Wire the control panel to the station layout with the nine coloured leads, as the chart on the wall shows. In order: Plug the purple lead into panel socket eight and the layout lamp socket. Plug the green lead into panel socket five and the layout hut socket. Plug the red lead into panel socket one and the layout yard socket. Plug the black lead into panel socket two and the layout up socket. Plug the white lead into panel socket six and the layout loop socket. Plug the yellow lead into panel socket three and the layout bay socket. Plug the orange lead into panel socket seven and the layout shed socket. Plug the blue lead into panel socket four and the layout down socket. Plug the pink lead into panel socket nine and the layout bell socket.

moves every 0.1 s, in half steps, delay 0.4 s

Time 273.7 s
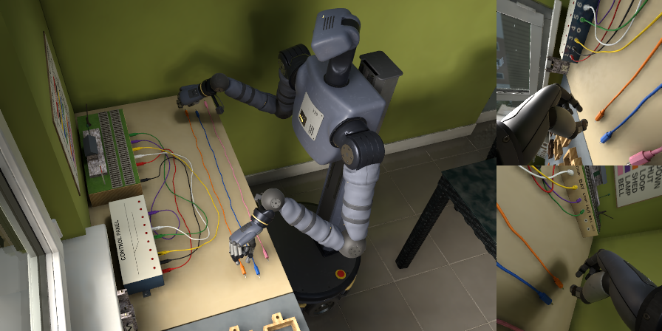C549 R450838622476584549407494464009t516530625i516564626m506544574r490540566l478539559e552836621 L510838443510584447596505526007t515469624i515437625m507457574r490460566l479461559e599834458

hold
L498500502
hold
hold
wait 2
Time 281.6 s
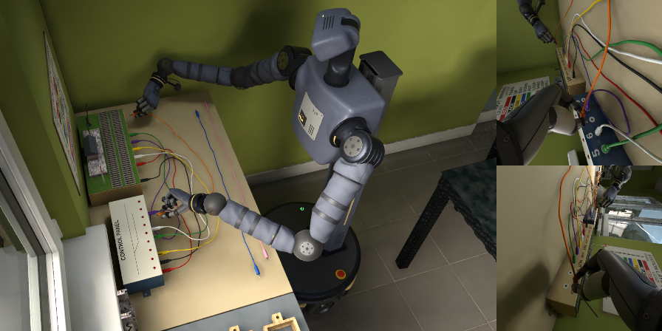C549 R403835604424557471531493405001t514535625i516557626m506545564r490542557l479541552e507812637 L443835484422557473531498405000t514464625i516442626m507455564r490458557l478459552e558814443

R488512494r499500499 L488512496r500500499
R490502496 L490502496
R492500498 L492498496
R494498498 L494498496
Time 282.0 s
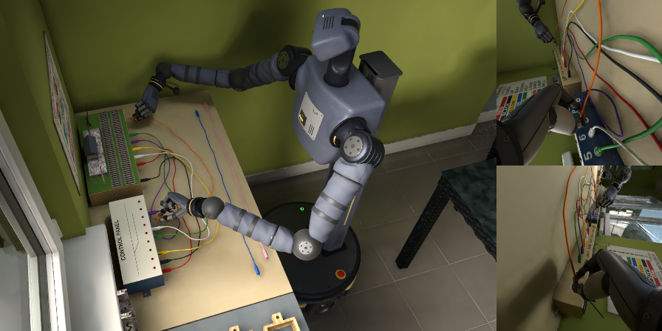C549 R401841604424557470531493405000t514536624i516557626m506545563r490543557l478542551e505813635 L441840484423557473531499405000t514464625i516442626m507455563r490457557l478459551e557815444

R494498498 L494500498
R494498496 L494500496
Rt502515495i503485494 Lt502486495i503514495
R496500498t502517494i503482493 Lt502483494i503517494
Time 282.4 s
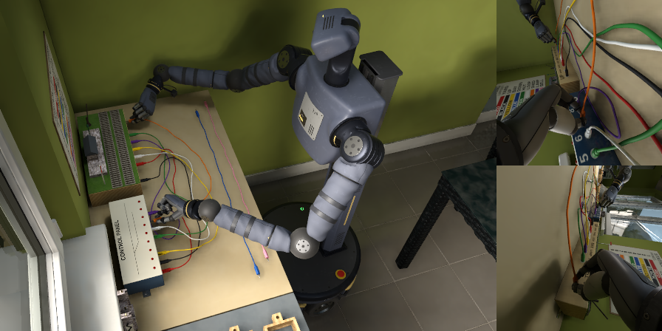C549 R399842603424557470531493405000t514536624i516557626m506545563r490543556l478542551e503812633 L439842483423557474531499405000t514464625i516442626m507455563r490457556l478458551e556814445

Rt502520493i503480492 Lt502481493i503519493
Rt503522492i504479491 Lt503479492i503521491
R494500498t504528488i506473487 Lt504473488i504527487
R492500498t504529487i506472486 L494500496t505471487i505529486
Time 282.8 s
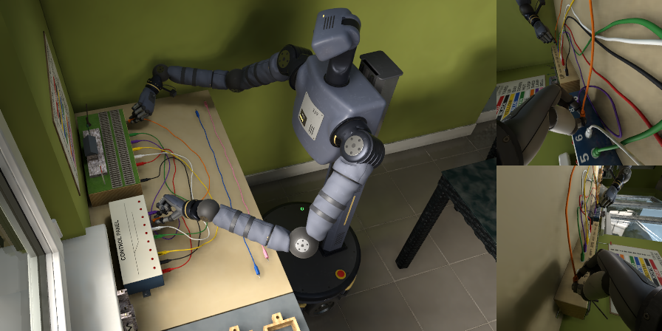C549 R398842602424558470531493405000t514536624i516557626m506545563r489543556l478542551e502812632 L438842483422557474531498405000t514463624i516442626m507455563r490457556l478458551e555814445

R490500496 L492500494
R488500496 L490500494
R488502496 L488502494
R490502498 L488500492
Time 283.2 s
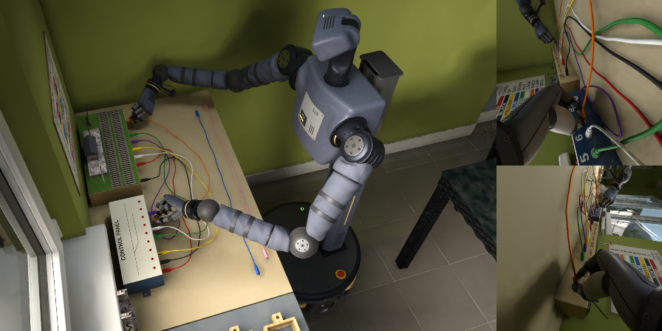C549 R398842602424558470531493405000t514537624i516557626m506545563r489543556l478542551e502812632 L438842483422557474531498405000t513463624i516443626m507455563r490457556l478458551e555813445

Rt502515495i503485494 L494500496t503485495i502515495
R498500500t500499500i500499500 L498500498t500501500i500501500
R502500500t500498500i500501500 L500502500t500502500i500499500
Rt500497500i499502500 Lt500503500i500498499
